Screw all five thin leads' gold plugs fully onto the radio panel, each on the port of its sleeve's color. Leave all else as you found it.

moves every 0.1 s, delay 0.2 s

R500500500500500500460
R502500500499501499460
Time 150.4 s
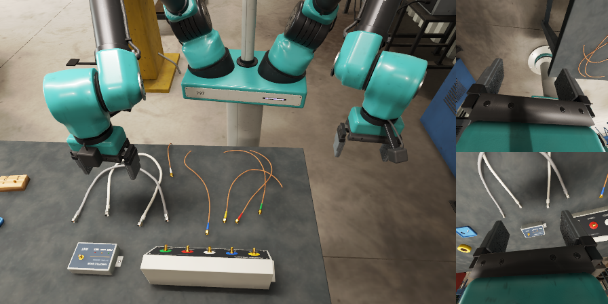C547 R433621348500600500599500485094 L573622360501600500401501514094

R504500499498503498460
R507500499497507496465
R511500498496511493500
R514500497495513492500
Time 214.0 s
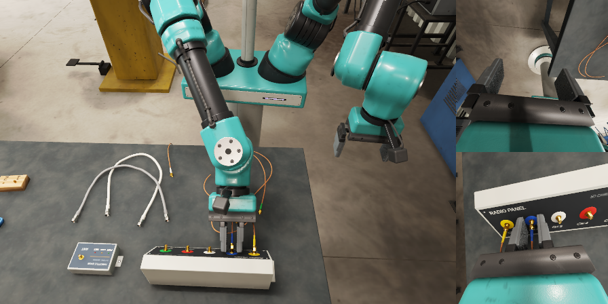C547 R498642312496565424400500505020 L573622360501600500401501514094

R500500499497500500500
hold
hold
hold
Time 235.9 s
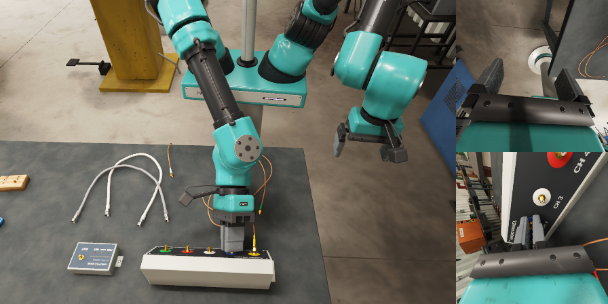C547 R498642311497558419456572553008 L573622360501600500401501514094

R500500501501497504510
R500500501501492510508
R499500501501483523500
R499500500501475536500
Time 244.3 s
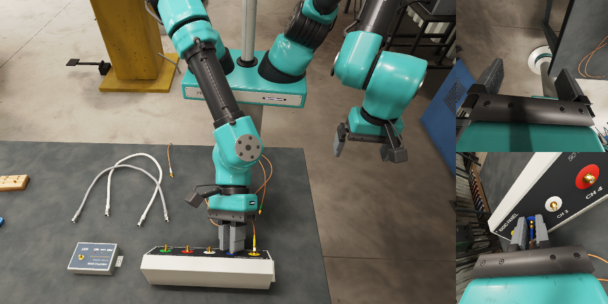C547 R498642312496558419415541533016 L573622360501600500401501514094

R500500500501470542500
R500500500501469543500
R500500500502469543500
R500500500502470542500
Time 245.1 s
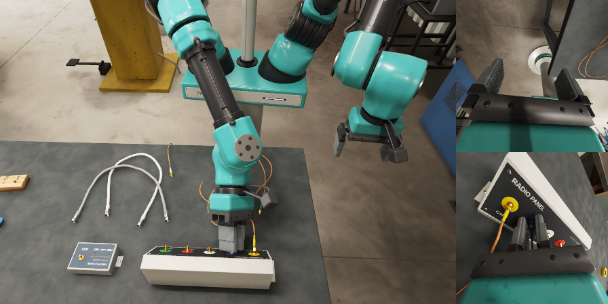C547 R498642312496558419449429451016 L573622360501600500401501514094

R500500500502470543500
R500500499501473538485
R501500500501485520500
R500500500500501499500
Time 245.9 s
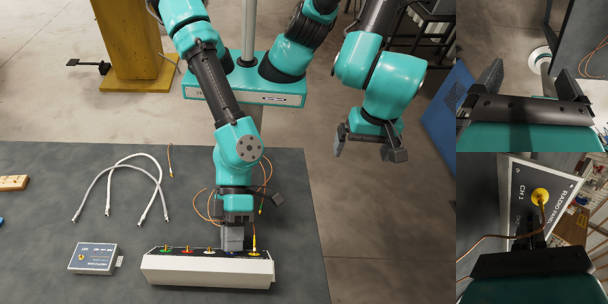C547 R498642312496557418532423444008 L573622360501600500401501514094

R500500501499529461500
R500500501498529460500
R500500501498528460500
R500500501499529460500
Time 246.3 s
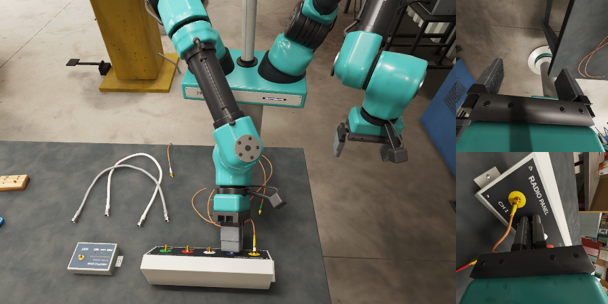C547 R498642312496558419460424448008 L573622360501600500401501514094

R500501501499529460500
R500501501498529459500
R500500501499528460500
R500500500499527462500
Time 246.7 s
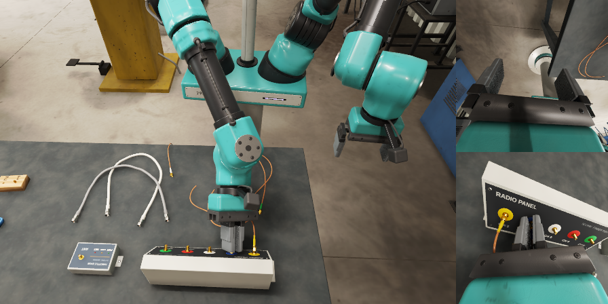C547 R498642312496558418409464479008 L573622360501600500401501514094

R500500500499517477500
R500500500500506492500
hold
hold
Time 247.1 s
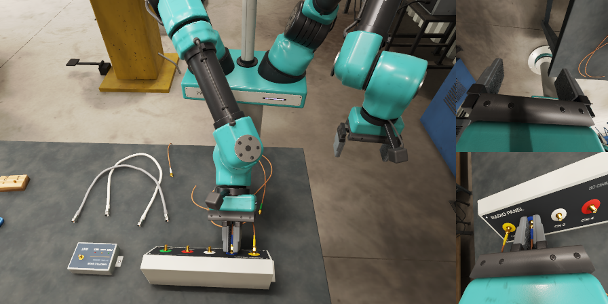C547 R498642312496558419402513514008 L573622360501600500401501514094

R500500500500500500514
hold
hold
hold
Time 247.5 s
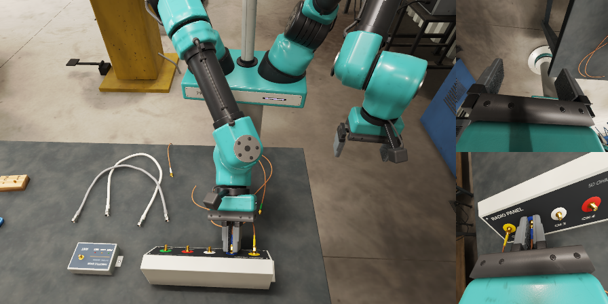C547 R498642312496558419402514515009 L573622360501600500401501514094

R500500500500499501500
R500500500500497504500
R500500500500495507500
R500500500500496505500
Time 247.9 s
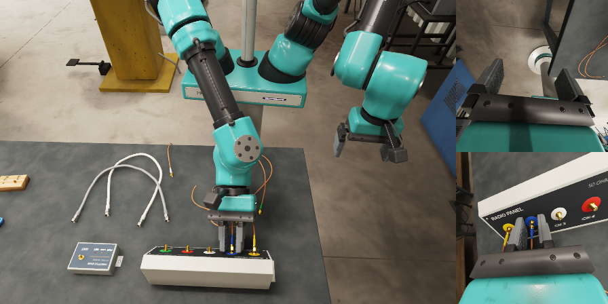C547 R498642312496558419402514515022 L573622360501600500401501514094

hold
hold
hold
hold
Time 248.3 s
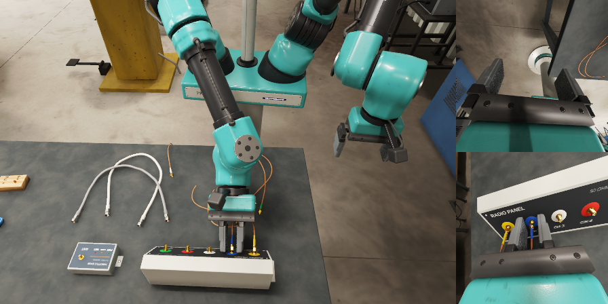C547 R498642312496558419401507510022 L573622360501600500401501514094

hold
R500496500
R499491501
R499485503
R499480505500501501500
R501476510499504501500
R503477517499507500528
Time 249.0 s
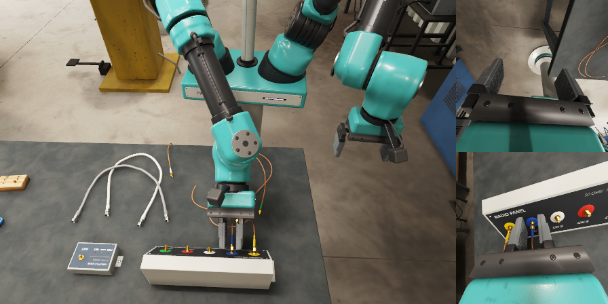C547 R497639312496558419401508510022 L573622360501600500401501514094

R505483527500510501500
R506493534500512502500
R506508535500513503500
R504520530501514503500
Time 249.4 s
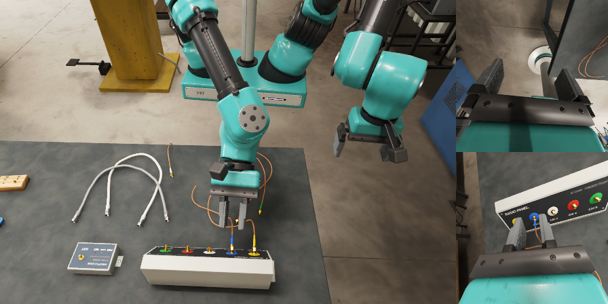C547 R498629320488557419402507519031 L573622360501600500401501514094

R503530523500515504500
R501534515499514504500
R501529509499511503500
R500518505500507502500
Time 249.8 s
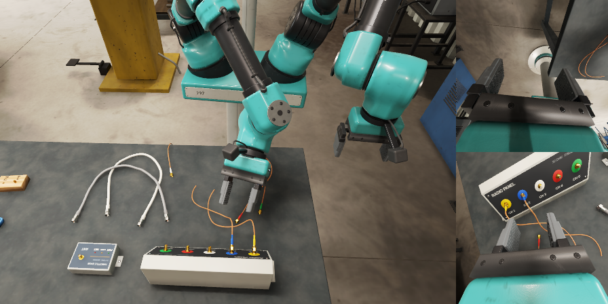C547 R500636333469556423408502539050 L573622360501600500401501514094

R500509502500503501500
hold
hold
R500500500
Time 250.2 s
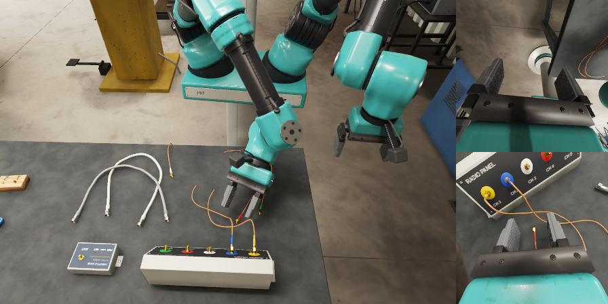C547 R501645336459555427413500549050 L573622360501600500401501514094

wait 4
R500504500500501500468
R501509501500502500500
R502513501500503500500
R502514501
R501513501500501500500
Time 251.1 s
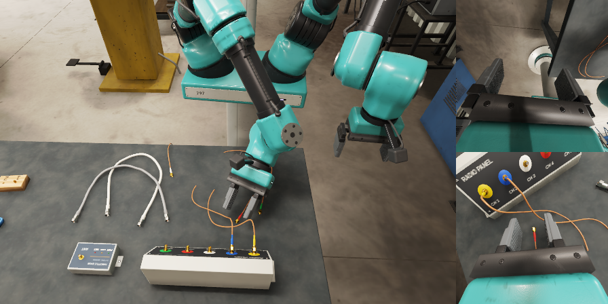C547 R501647336458555428414500550038 L573622360501600500401501514094

R500509500
R500506500
R500503500
hold
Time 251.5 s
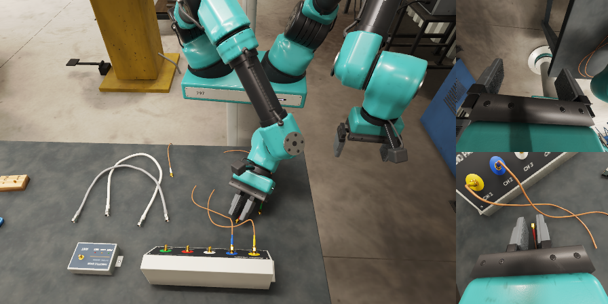C547 R501652336456555428415500552018 L573622360501600500401501514094

hold
hold
hold
hold
R500501500500500500482
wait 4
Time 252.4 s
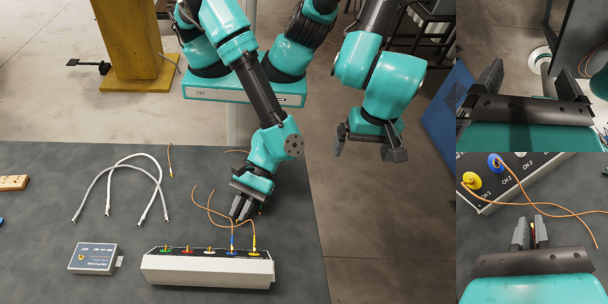C547 R501653336456554428415500552009 L573622360501600500401501514094

hold
hold
hold
R500498501
R500496503
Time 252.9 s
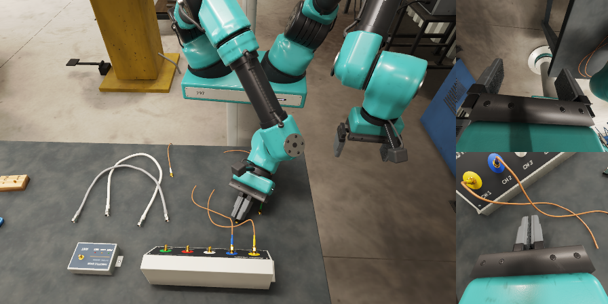C547 R501653336456554428415500552003 L573622360501600500401501514094

R500491506
R500487508502500501500
R498480506505500502500
R496475502509500502500
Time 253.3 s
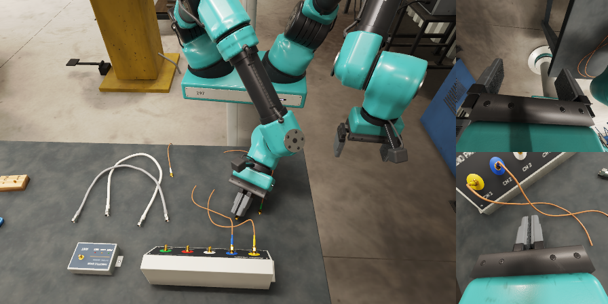C547 R501650338456555429415500552003 L573622360501600500401501514094

R493471498513499502500
R491468495516498501500
R487470491517497499500
R484473487517496497500
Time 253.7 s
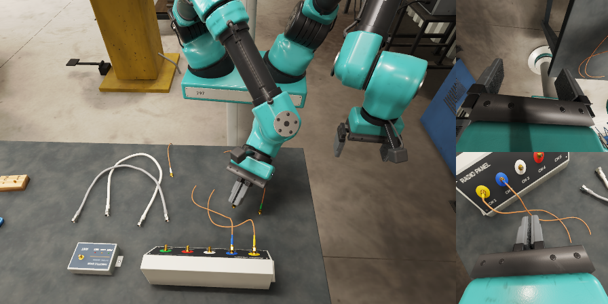C547 R500641339455562436414491551003 L573622360501600500401501514094

R479480483516495495500
R476487480515493493500
R474494478514491492500
R473498477513490491500
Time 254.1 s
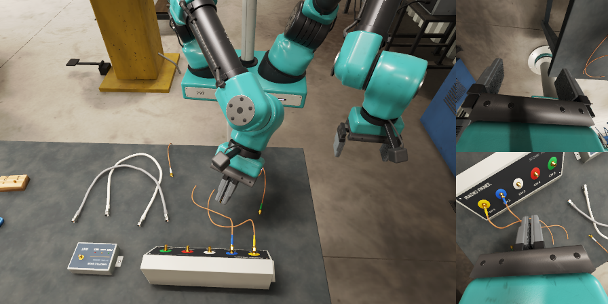C547 R492628333462580453410482541003 L573622360501600500401501514094

R473503477511489490500
R475507478509488490500
R479513482507487490500
R485517486506488491500
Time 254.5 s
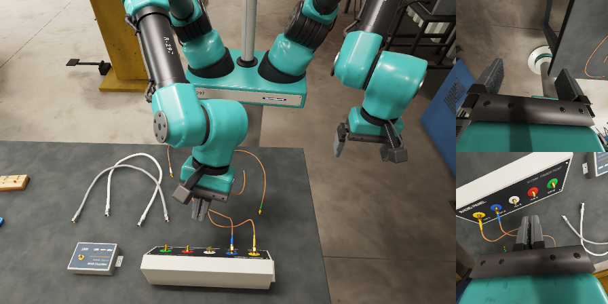C547 R480628323481591464403489523003 L573622360501600500401501514094

R492517490504491493500
R497514492502494496500
R499510495501497498500
R499505496
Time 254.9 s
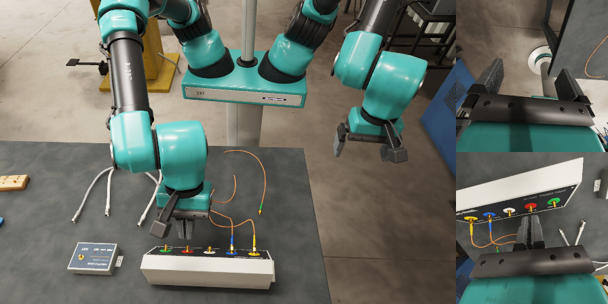C547 R475634317497595470400499507003 L573622360501600500401501514094

hold
R501501499
hold
hold
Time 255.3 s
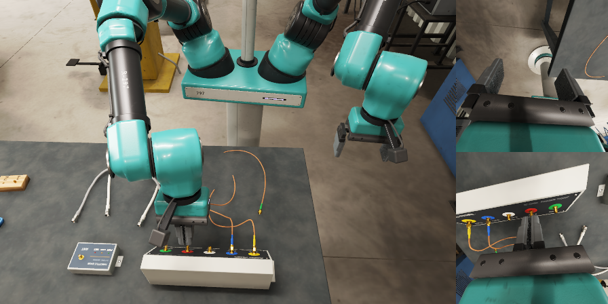C547 R475636316499595470400500505003 L573622360501600500401501514094

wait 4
R500501499
R499503497
R499504496
R500503496
R500502497
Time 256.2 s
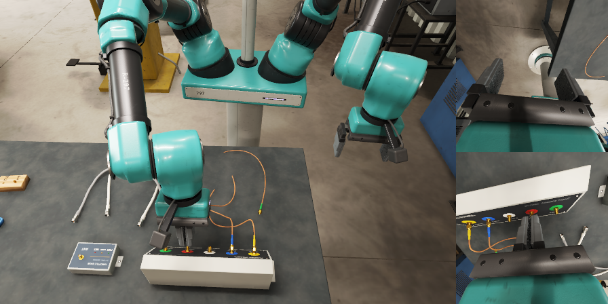C547 R475637315498596470400500505003 L573622360501600500401501514094

R500502498
R500501498
R500501498
R500501498
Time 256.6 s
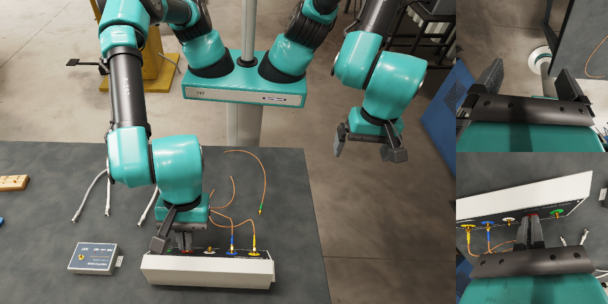C547 R475638314498596470400500505003 L573622360501600500401501514094

R500502498
R500501499
hold
hold
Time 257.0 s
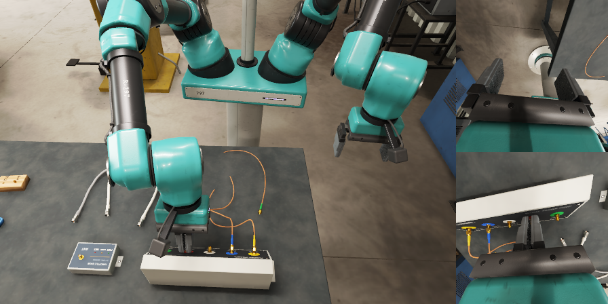C547 R475638313498595470400500505003 L573622360501600500401501514094

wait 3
R500501500500500500517
hold
R500500500
hold
R500500500499500500500
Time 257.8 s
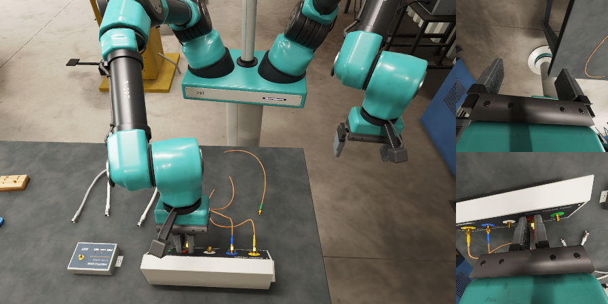C547 R475639313499596470400500505012 L573622360501600500401501514094

R500501500496500501500
R499502500491500501500
R499503500486500501500
R499503501483500501500
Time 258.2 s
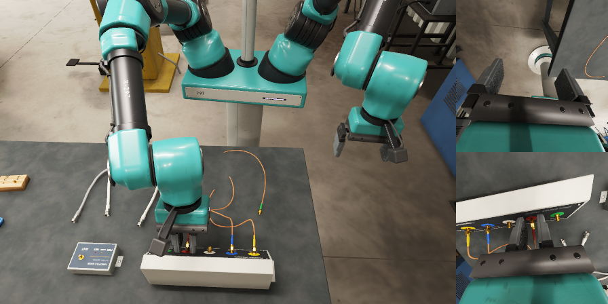C547 R475639313498595468400500505020 L573622360501600500401501514094

R500503501482500501500
R500503501483500501500
R501503501485500501500
R501503501487500500500
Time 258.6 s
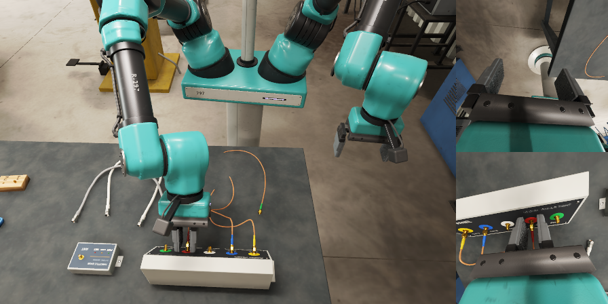C547 R474640313496584446400499506020 L573622360501600500401501514094

R500502501488500500500
R500502501490500501500
R500502500492500501500
R499502500492500501500
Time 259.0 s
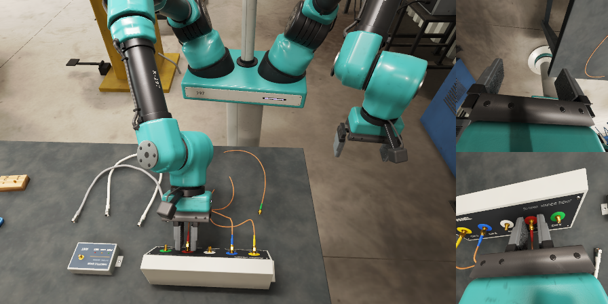C547 R474642313496573431400500505020 L573622360501600500401501514094

R500501500492500501500
R501500499493501501500
R501499499495501500500
R501499499497500500500
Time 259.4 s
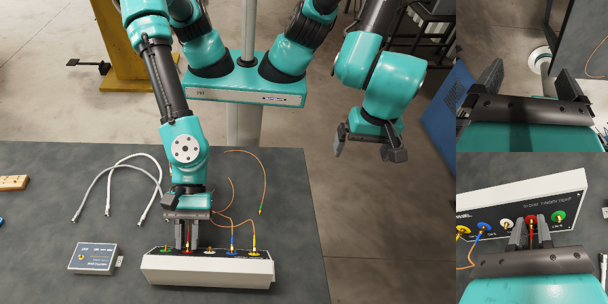C547 R474643314496562422400500504020 L573622360501600500401501514094

hold
hold
hold
hold
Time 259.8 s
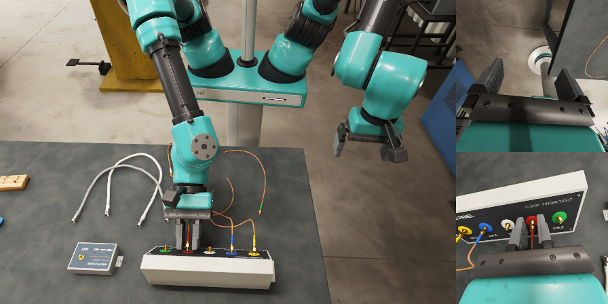C547 R475642313496558418400500504020 L573622360501600500401501514094

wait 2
R499500500500496506495
R499500499500491514500
R499500499501485521500
R500500499502481527500
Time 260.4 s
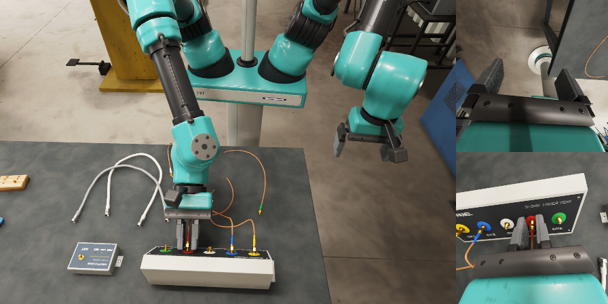C547 R475642313496558418400493500015 L573622360501600500401501514094

R499500500501479530500
R500500500501481527485
R500500500501490513500
R500500500500502496500
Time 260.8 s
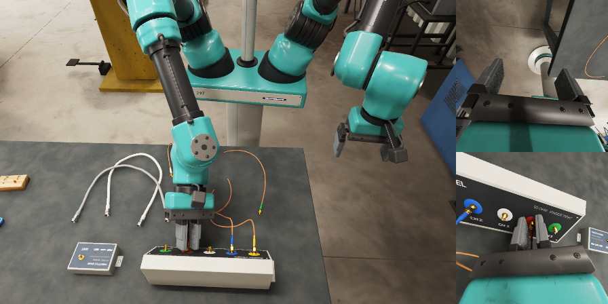C547 R474642313496557418415455473011 L573622360501600500401501514094

R500500500499516478500
R500500500498525465500
R500500500498529459500
R500500500498530458500
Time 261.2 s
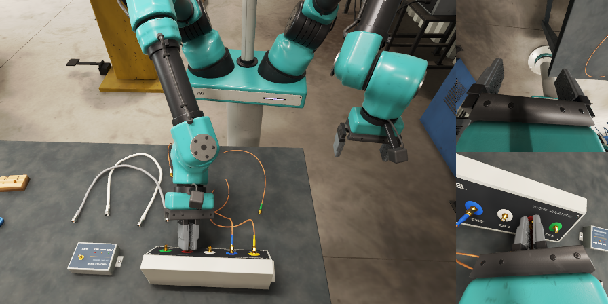C547 R475642313496558418407469483008 L573622360501600500401501514094

R499500500498529459500
R499499500498529459500
R499500500499530459500
R499500500499530458510
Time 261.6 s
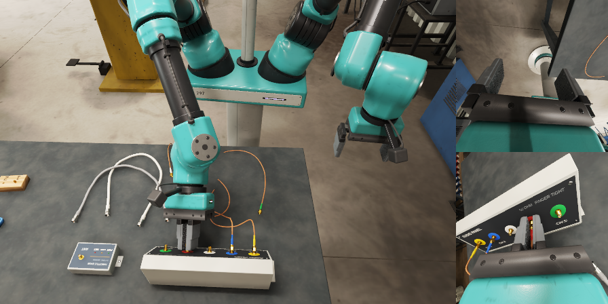C547 R475642313496557418408531526008 L573622360501600500401501514094

R499500500499520472508
R499500500499506492500
R500500500500490514500
R500500500502477532500
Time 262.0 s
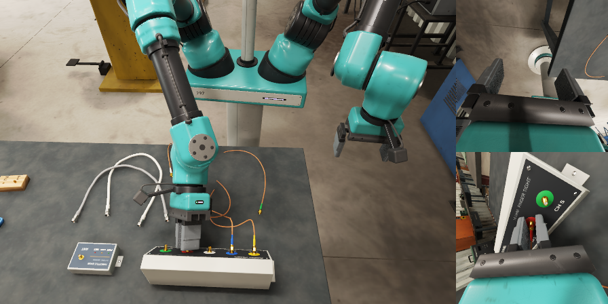C547 R474642313496558419446567551018 L573622360501600500401501514094

R500500500502471540500
R500500500502470542500
R500500500502470543500
R500500500501470543500
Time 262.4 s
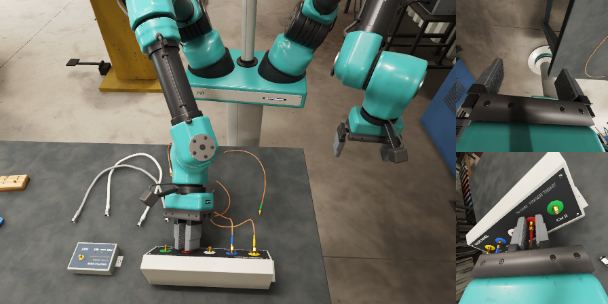C547 R474642313496558419409531526016 L573622360501600500401501514094

R500500500502470542500
R500500500502470543500
R500500500502470542500
R501500500502470542500
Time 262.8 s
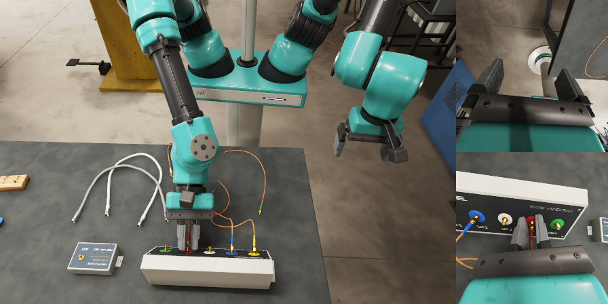C547 R474642313496558418407467482016 L573622360501600500401501514094

R500500500502470542500
R500500500502470542500
R500500500502470542500
R500500500502469543500
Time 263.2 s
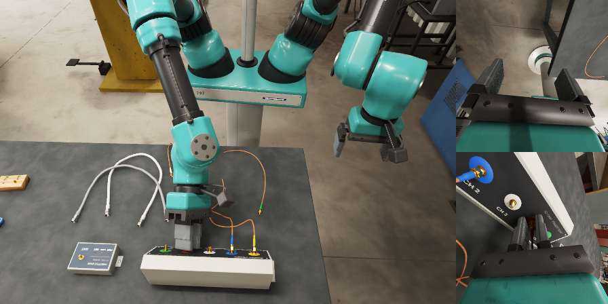C547 R475642313496558418461424448016 L573622360501600500401501514094

R500500500502470542500
R500500500502470542485
R500500500501479529500
R500500500500494508500
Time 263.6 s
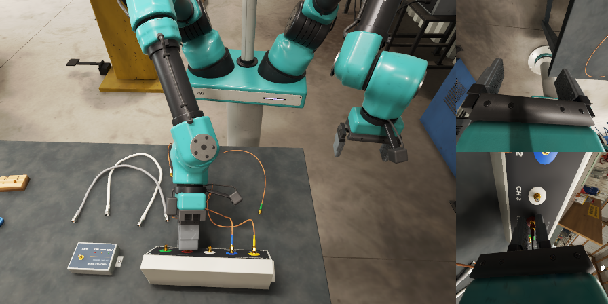C547 R475642313496558418538425445016 L573622360501600500401501514094

R499500500500510486500
R499500500499523468500
R499500500498529459500
R499500500498531457500
